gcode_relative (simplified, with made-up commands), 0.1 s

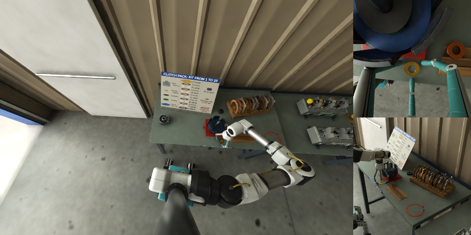R 401 -323 12, 0 0 -100, -26 -97 0, 61, tips 0 -37 200, 32 19 199, -32 19 199. Base. Camera 37 2 1116, 42 9 -90, 20 -98 -1

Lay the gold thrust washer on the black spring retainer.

G91 G1 X0.1 Y0.0 Z1.0 A0.0 B0.0 C0.0 S54.0
M100 (thumb) 0.0 4.7 -0.1
M100 (index) -4.3 -2.0 -0.1
M100 (middle) 3.9 -2.4 0.4
